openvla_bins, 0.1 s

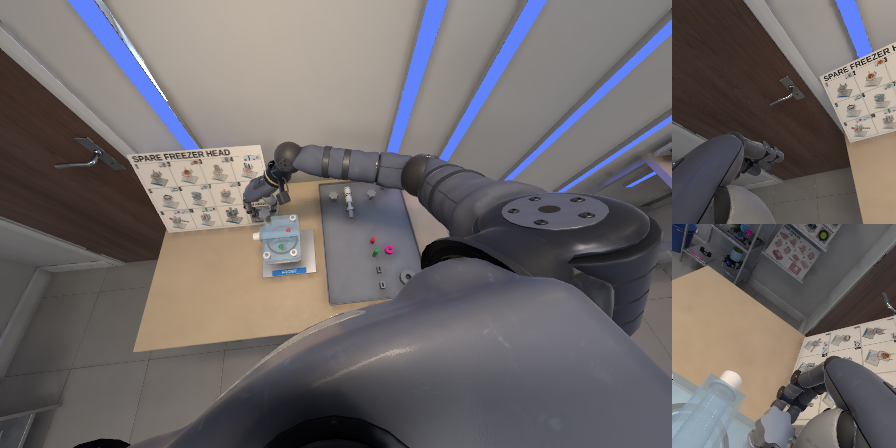R -219 -36 687, -3 52 85, -99 8 -8, 25, tips 16 27 124, 24 68 125, 6 67 125, -10 43 56, -22 42 51. L -569 84 244, 0 46 89, 48 78 -41, 96, tips 15 12 123, 21 -106 124, 4 -106 125, -13 -107 122, -28 -104 102. Base. Head -29 62. Camera 791, 0 -46 -89

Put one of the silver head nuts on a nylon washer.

128 128 128 128 128 128 76 128 127 128 128 129 128 128 129 128 128 128 128 128 128 128 128 128 128 128 128 128 255 128 128 128 128 128 128 128 128 128 128 128 128 128 128 128 128 128 128 128 128
